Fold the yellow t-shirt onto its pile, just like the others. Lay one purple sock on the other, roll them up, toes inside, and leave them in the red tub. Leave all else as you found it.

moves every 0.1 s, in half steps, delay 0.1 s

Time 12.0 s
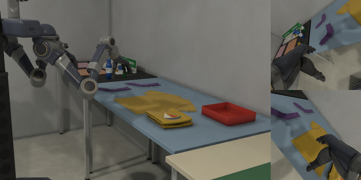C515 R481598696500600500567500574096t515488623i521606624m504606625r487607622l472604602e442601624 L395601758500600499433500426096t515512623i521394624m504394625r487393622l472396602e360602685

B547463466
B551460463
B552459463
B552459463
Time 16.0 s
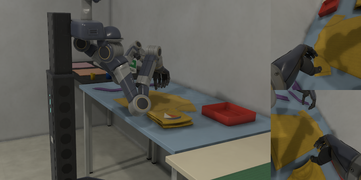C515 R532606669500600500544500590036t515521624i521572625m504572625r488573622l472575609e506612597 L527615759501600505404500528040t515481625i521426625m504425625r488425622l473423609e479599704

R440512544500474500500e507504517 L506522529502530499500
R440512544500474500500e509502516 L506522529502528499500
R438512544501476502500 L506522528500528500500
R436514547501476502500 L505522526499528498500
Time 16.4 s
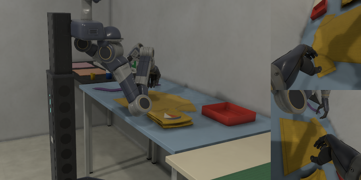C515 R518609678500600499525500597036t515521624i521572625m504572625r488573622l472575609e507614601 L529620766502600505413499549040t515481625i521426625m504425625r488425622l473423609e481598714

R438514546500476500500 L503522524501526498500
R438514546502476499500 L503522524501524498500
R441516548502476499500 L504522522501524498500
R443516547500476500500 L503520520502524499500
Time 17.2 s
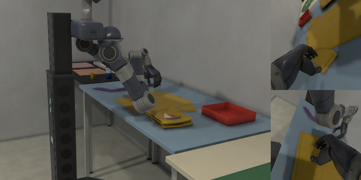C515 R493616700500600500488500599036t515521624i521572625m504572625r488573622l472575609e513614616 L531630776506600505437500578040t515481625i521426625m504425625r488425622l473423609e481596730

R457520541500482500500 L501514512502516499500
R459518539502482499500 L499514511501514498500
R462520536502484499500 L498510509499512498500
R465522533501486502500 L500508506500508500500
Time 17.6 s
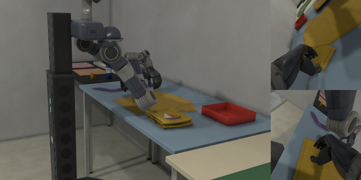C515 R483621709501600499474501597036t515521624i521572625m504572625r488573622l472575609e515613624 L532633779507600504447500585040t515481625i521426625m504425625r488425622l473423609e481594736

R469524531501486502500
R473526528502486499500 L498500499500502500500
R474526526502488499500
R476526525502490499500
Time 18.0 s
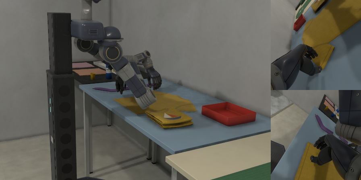C515 R477627716500600499464501593036t515521624i521572625m504572625r488573622l472575609e514612630 L532634779507600504450500586040t515481625i521426625m504425625r488425622l473423609e481593738

R479526522500492500500
R482524517500492500500
R486520516502492501500
R487516514502494501500
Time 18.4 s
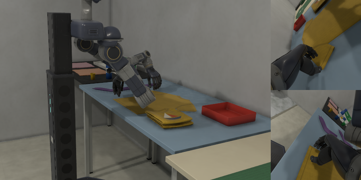C515 R473633721500600499458501591036t515521624i521572625m504572625r488573622l472575609e514612634 L532634779507600504450500586040t515481625i521426625m504425625r488425622l473423609e481593738

R491508507
hold
hold
hold
hold
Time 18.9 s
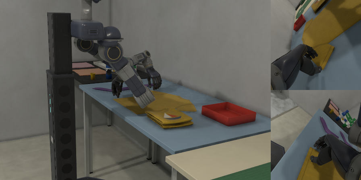C515 R472634723500600500456500590036t515521624i521572625m504572625r488573622l472575609e513613635 L532634779507600504450500586040t515481625i521426625m504425625r488425622l473423609e481593738

hold
R499498496 L499496496
hold
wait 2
R499502496e506494500 L499502498
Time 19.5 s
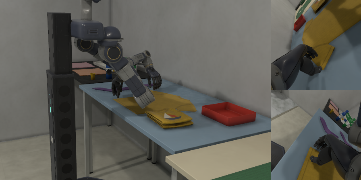C515 R472634723500600500456500590036t515521624i521572625m504572625r488573622l472575609e513613635 L532634779507600504450500586040t515481625i521426625m504425625r488425622l473423609e481593738

R500504494e505496496 L501504496
R502506491500498500500e500502492 L501508496501498502500e503494497
R501508489 L503510495
R502510491 L503510495
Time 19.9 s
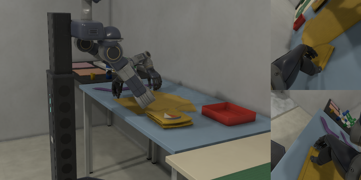C515 R472635722500600500455500589036t515521624i521572625m504572625r488573622l472575609e513612633 L533636779506600504449500586040t515481625i521426625m504425625r488425622l473423609e481593737

R501512496 L499512498
R499514498 L498512499
R498514499 L498510499
R498510499 L499508498500500500500
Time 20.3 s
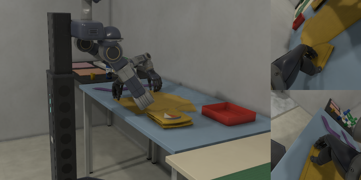C515 R472638721500600500455500589036t515521624i521572625m504572625r488573622l472575609e512614631 L533639778506600504449500586040t515481625i521426625m504425625r488425622l473423609e481593737

R499506498499500498500 L499506498
hold
R500502500
hold
hold
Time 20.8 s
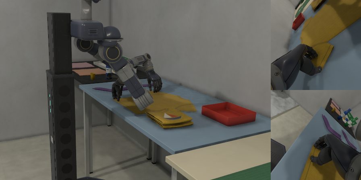C515 R472640721500600500455500589036t515521624i521572625m504572625r488573622l472575609e511614631 L533639778507600504449500586040t515481625i521426625m504425625r488425622l473423609e480594737

R501502496t500504500i500497500m500496500r500495500l500496500 L499504498t500495499i500503500m500504500r500504500l500505500
R502502493t500505500i500496500m500495500l500495500 L501504496i500504500r500505500l500506500
R502502493m500495500r500495500l500495500 L502502493t500495500m500504500r500505500l500506500
R502502493t500504500i500496500m500495500r500495500l500495500 L502502493t500497500i500504500m500504500r500505500l500505500
R502502493t500504500i500496500m500495500r500495500l500495500 L500504494t500497500i500503500m500504500r500505500l500505500
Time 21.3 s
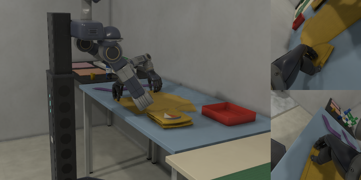C515 R473640720500600500455500589028t515525624i521569625m504568625r488568622l472570609e511614630 L533639778507600504449500586032t515477624i521430625m504429625r488430622l472429609e480594737

R502502493t500504500i500496500m500495500r500495500l500495500 L500502494t500496500i500503500m500504500r500505500l500505500
R502502493t499504500i500496500m500495500r500495500l500495500 L500502494m500504500r500505500l500505500
R502502493t499504500i500496500m500495500r500495500l500495500 L502502493t500497500i500502500m500504500r500505500l500504500
R502502493t499503500i500496500m500495500r500495500l500495500 L502502493t500496500i500502501m500504500r500505500l500504500
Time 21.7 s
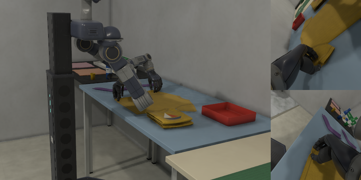C515 R473640719500600500455500589018t516530624i521564625m504562625r488562622l472564609e511615629 L534639777507600504449500586024t515473624i521434625m504434625r488436622l472435609e481594736

R502502493t500504500i500496500m500495500r500494500l500495500 L502502493t500496500i500502501m500504500r500505500l500504500
R502502493t500504500i500496500m500495500r500494500l500495500 L502502493t500496500i500502501m500504500r500505500l500504500
R500502494i500496500m500495500r500494500l500495500 L502504493t500496500i500503500m500504500r500505500l500504500
Rt500504500i500496500m500495500r500494500l501495500 L502504493t500496500i500503500m500504500r500505500l500504500
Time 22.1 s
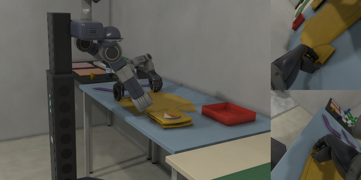C515 R474640718500600500455500589008t515535624i521559625m504556626r488555622l472558609e511615627 L535639776506600504449500586016t515469624i521439625m504439625r488442622l472440609e481594735

Rt500504500i500496500m500494500r500494500l501495500 L500502494t500496500i500503501m500504500r500505500l500504500
R499504498t500504500i500496500m500494499r500495499l500495500 Lt500496500m500504500r500506500l500504500
Rt500505500i500495500m500494499l500496500 L499502496t500495500i500503501m500504500r500506500l500504500
R499504498t500506500i500495500l500497500 Lt500495500i500504500m500505500r500505500l501505500
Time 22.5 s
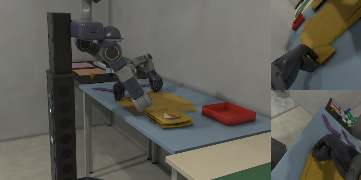C515 R474640717500600500455500589001t515537625i521555625m504551626r487549622l472552609e510615627 L535639775506600504449500586007t515465624i521443625m504443625r488448622l472444609e481594735

Rt500502499i500494499r500499500 Lt500495500i500505500m500505500l501505500
Ri500493498m500498499 Lt500495500i500505500m500505500
Rt501516494i499491496m501494497 L498504501t500493500i500506500m500505500
Rt503529489i499487494m501492496 Lt500492499i500506498m500506499l500501500
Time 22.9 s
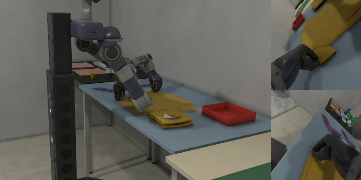C515 R474639717500600500455500589000t515536625i521552626m504550626r487547622l472549609e510615627 L535639774507600504449500586000t515462625i521447626m504448626r488453622l473450609e481594735

Rt505538482i498482491m501489494 Lt500489497i500506498m500503498
Lt502477491i499513495m500507496
Ri497482492 Lt504466483i498520491m501510494
Rt505535483 Lt504463481i497521490
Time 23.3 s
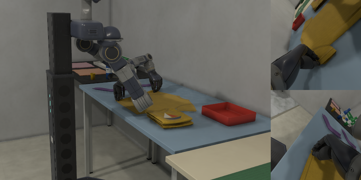C515 R474640717500600500455500589000t514539625i522552626m503549626r487547622l472549609e510615627 L535639774507600504449500586000t515461626i522448626m504449626r488453622l473451609e481594735

hold
R500502500i498481491 L498502499
R499498498 L499494496
R499494498 L500484494t504465482
R499490496 L504472491
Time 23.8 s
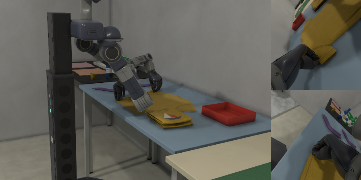C515 R474639717500600500455501589000t514540625i521552626m502549626r487547622l472549609e511615627 L535639774506600504449500586000t515459625i523448626m504449626r488453622l473451609e481594734

R498486494t506535483 L504466486
R500484494 L507462481
R502486493502500501500 L510462476
R502486491505500503500 L511460472
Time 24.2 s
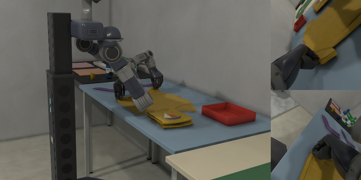C515 R474637717501600500455501589000t513541625i521552626m502550626r487547622l472549609e511615627 L537632772506600504449500586000t515459625i523448626m504449626r488453622l473451609e483593732

R501486489507500504500m503488494 L514460469
R503488489507500504500 L517464464
R505490488507500504500 L516470462e514486475
R504492486507500504500 L516474462
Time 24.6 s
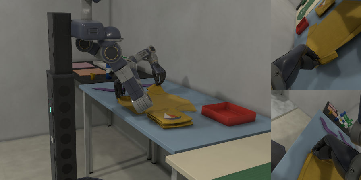C515 R475634715498600504455495589000t513542625i521552626m504550627r487547622l472549609e510616623 L540624765506600504449500586000t515459625i523448626m504449626r488453622l473451609e485591728

R504492486507500502500 L518476462
R505494488507500502500 L518480462
R505496488505500503500 L517486464
R505496488505500503500 L516488467
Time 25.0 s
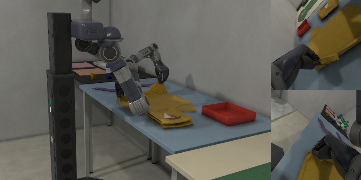C515 R477632712495599510455489589000t514542625i521552626m504550627r487547622l472549609e506618617 L544619757506600504449500586000t515459625i523448626m504449626r488453622l473451609e487589723

R503498489 L512490470
R502498491502500501500 L509494475
R500498494 L508496483
L504498491
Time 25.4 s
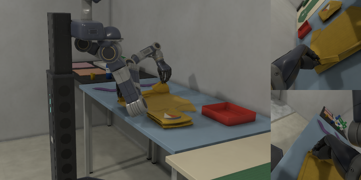C515 R478632710493599513456485588000t514542625i521552626m504550627r487547622l472549609e503619614 L548617750506600504449500586000t515459625i523448626m504449626r488453622l473451609e487588719

hold
hold
R498500501502500499500
hold
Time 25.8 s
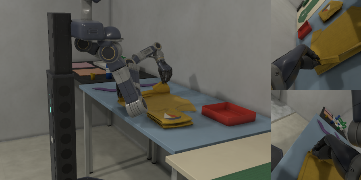C515 R478631710493599513456485588000t514542625i521552626m504550627r487547622l472549609e503619613 L548617749506600504449500586000t515459625i523448626m504449626r488453622l473451609e488588718

L496498501
R499500498
L496500501
hold
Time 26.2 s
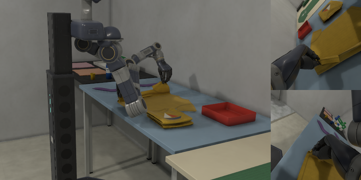C515 R478632710493599514456485588000t514542625i521552626m504550627r487547622l472549609e503619613 L548617749506600504449500586000t515459625i523448626m504449626r488453622l473451609e488588718

hold
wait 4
R499500498 L502500491
R501500496502500501500 L506500484502500501500
R500500492 L509502479
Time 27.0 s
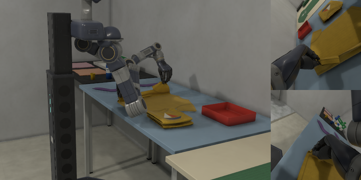C515 R478632710493599514456484588000t514542625i521552626m504550627r487547622l472549609e503619613 L549617748506600504449499586000t515459625i523448626m504449626r488453622l473451609e487588718

R500500492502500501500 L512502476502500501500
R504500491502500501500 L515506471505502503500
R504502491505500503500 L514508469505502503500
R504502491505500503500 L516510467505502503500
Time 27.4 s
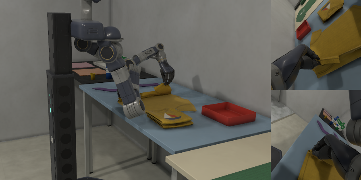C515 R479632708492598516456482588000t514542625i521552626m504550627r487547622l472549609e500620610 L552618743504600507450496586000t515459625i523448626m504449626r488453622l473451609e487588715

R503502489505500503500 L516512467507502502500e500496479
R503502489505500503500 L516514467507500502500
R503502489505500503500 L515516465507502502500
R503506489505500503500 L514522467507502504500
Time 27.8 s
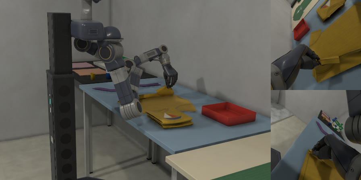C515 R480632706489597521457477587000t514542625i521552626m504550627r487547622l472549609e497620605 L556621735502599512451490586000t515459625i523448626m504449626r488453622l473451609e487588711

R503508489505500503500 L514526469507502504500
R504506491505500503500 L513528471507502504500
R504506491505500503500 L511528474509502504500
R502508491504500501500 L509526479509500502500
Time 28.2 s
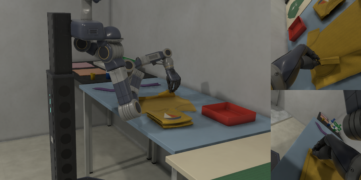C515 R481634704487596525457472586000t514542625i521552626m504550627r487547622l472549609e495619599 L559628729498598518453483586000t515459625i523448626m504449626r488453622l473451609e487589708

R502508493504500501500 L508526483507500502500
R501506496504500501500 L506524486505500503500
R499506496502500501500 L505520488505500503500
R499506496502500501500 L502518491
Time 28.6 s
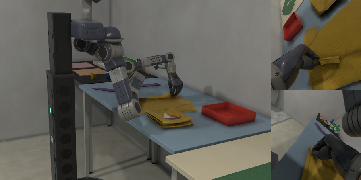C515 R482635703486595528457469585000t514542625i521552626m504550627r487547622l472549609e495618595 L561633725496597523453478585000t515459625i523448626m504449626r488453622l473451609e486590707

R499506498 L500514494502500499500
L499508496502500499500
hold
hold
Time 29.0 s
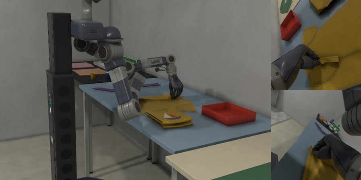C515 R482636702486595529457468585000t514542625i521552626m504550627r487547622l472549609e495617593 L562636724495597525453476585000t515459625i523448626m504449626r488453622l473451609e486590707

hold
hold
R496500501
hold
R496500501
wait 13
Rt505533483 Lt504466483i496520491
R498498501498500499500t504521490i499490495m500496496r499506501l499506501 L498498499498500501500t502478489i497511495m500502497r499494501l498494501
R498498501495500497500t502498498i500507499m500509498r499516501l498516501 L498498499498500499500t501501497i499494500m500490499r499485501l498486501
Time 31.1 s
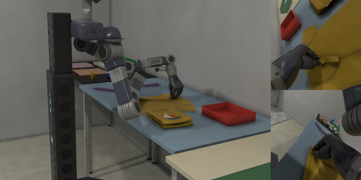C515 R482636703486595529457468585000t514542625i521552626m504550627r487547622l472549609e495617594 L562636724495597525453476585000t515459625i523448626m504449626r488453622l473451609e486590707

R498498499495500497500t501481500i500517500m500519499r499524500l499523501 L500498500498500499500t500518500i499482499m500484500r500477500l499479501
R499498498495500497500t501477500i500519499l500517500 L499498498498500499500t500522500i499482500m500480500r500483499l501481500
R499498498495500497500i500516500m500514500r501510499l501508499 L498498499497500497500t500520501i499484499r501492499
R498500499495500495500t500492500i500507500r501505500l502505499 L497500497495500497500t500508500i500493500m500493500r501494499l502494499
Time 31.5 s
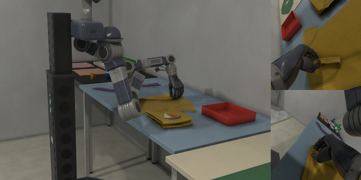C515 R482636702487596525457472586022t515528624i521566625m504566626r486568622l471570611e495618595 L562636724496597523453478585022t515471624i521434626m504435625r487433622l471431610e486590707

R499500498493500496500t500499500i500501500r501502500 L499498496495500497500t500501500i500498499l501497499
R501498496491500496500 L501498496495500497500
R502498493491500496500 L502498491495500497500i500501500r500499500
R504500491490500494500 L503498489493500496500
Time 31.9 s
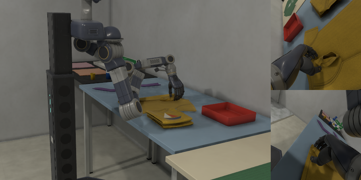C515 R483636701490598520456478587036t515521624i521573625m504572625r487573622l473574610e496618598 L562636723498598519453482586037t515479624i521427625m504427625r488427621l473425609e486590707

R505500488490500494500 L504498484490500494500
R506500486490500494500 L505500482493500496500
R508500483490500494500 L507500479493500496500
R510500483493500496500 L507498479493500496500
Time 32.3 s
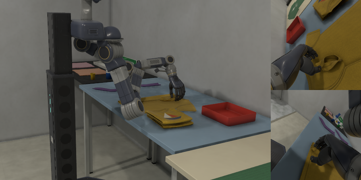C515 R484636699494599512456486589036t515521624i521572625m504572625r487573622l473574610e499618599 L564636719501599514452488587036t515479624i521428625m504427625r488427621l473425609e486591706

R510500483493500496500 L505498480495500497500
R510498483 L505496480495500497500
R511496480496500499500 L506494478495500497500
R513494480496500499500 L506492476
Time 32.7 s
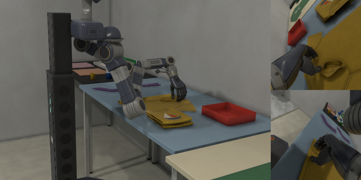C515 R487636694497600507455492589036t515521624i521572625m504572625r487573622l473574610e501616598 L566636715503600509452493588036t515479624i521428625m504427625r488427621l473425609e486590705

R515492479497500497500 L504492478498500499500e501492489
R517488479497500497500 L501488481497500497500e503492487
R517484479496500499500 L500484484497500497500
R519476478496502499500 L498478484498498499500
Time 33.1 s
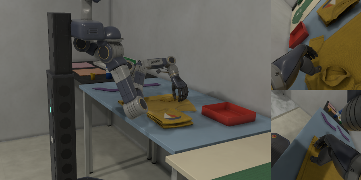C515 R491634690498600505455495589036t515521624i521572625m504572625r487573622l473574610e502614595 L568634709505600507452496588036t515479624i521428625m504427625r488427621l473425609e486589702

R521468478495504497500 L496472487498496499500
R522460475495506497500 L494466487498496499500
R523458477495506497500 L493464490498496499500
R513472486 L495476495498498499500
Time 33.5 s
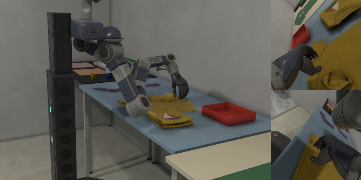C515 R496628684499600501458498591036t515521624i521572625m504572625r487573622l473574610e505611593 L567628706506600505450498587036t515479624i521428625m504427625r488427621l473425609e485589699

R501492498498502499500
R499500502
R498500501500500500500
hold
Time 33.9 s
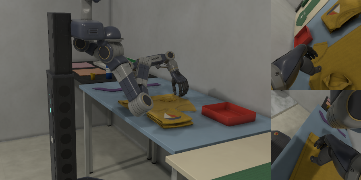C515 R498624682500600500460501592036t515521624i521572625m504572625r487573622l473574610e508610593 L567626705506600504449500586036t515479624i521428625m504427625r488427621l473425609e485588698

hold
R499498498 L486496523501500502500
R503496495500502500500 L474496547
R504494493 L469498554501498504500
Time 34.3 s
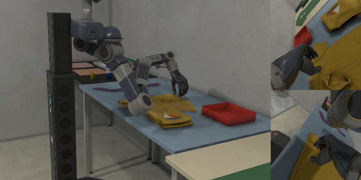C515 R499624682500600500460500592036t515521624i521572625m504572625r487573622l473574610e507610593 L566625707505600504449499586036t515479624i521428625m504427625r488427621l473425609e485589699

R504494491 L470498550502500506500
R506494490500502500500 L471496545504500505500
R507494488 L473498545503500503500
R509492487500502500500 L474500542501500504500e504498515
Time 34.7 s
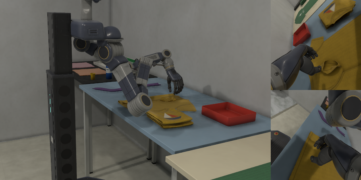C515 R500623680500600500461500592036t515521624i521572625m504572625r487573622l473574610e507610591 L560625718502600506449496586036t515479624i521428625m504427625r488427621l473425609e485591703

R509492487 L476500542502500506500
R509492487498502499500 L476502542504500505500
R511492487498504499500 L476508542504500507500
R512492484500504500500 L476510540504500507500
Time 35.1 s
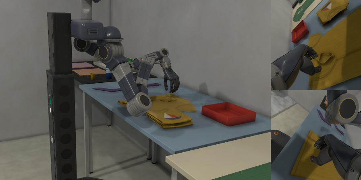C515 R503621677500600500463500593036t515521624i521572625m504572625r487573622l473574610e506609589 L555625728499600507449493586036t515479624i521428625m504427625r488427621l473425609e485591707

R512490484 L479512535504500505500
R514490484500502500500 L483512528503500503500
R516492483500504500500 L487512520503500503500
R516492483 L491514513
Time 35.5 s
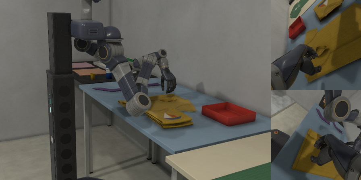C515 R506619673500600500465500594036t515521624i521572625m504572625r487573622l473574610e505608586 L550628736495599510449489586036t515479624i521428625m504427625r488427621l473425609e485592711

R517492485500502500500 L494518508502500501500
R518492484 L495520505
R518492483499502498500 L495520504
R518494484 L495518504
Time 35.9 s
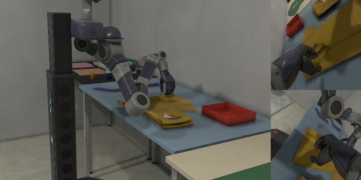C515 R511618669500600500467500594036t515521624i521572625m504572625r487573622l473574610e504607583 L549632738493599512450486585036t515479624i521428625m504427625r488427621l473425609e484594712

R518496484498502501500 L496516501502500499500
R520496484 L496512499
R520498484 L496506495
R520498484 L499502490
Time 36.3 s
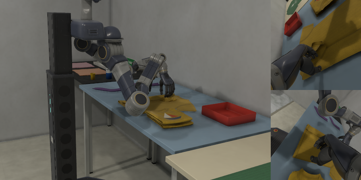C515 R515617666500600499468500595036t515521624i521572625m504572625r487573622l473574610e504605581 L549636738493599513450486585036t515479624i521428625m504427625r488427621l473425609e483595712

R523498485 L501502481
R523500485 L502502477
R523500487 L502500477
R523498487501500498500 L500498477e501498483
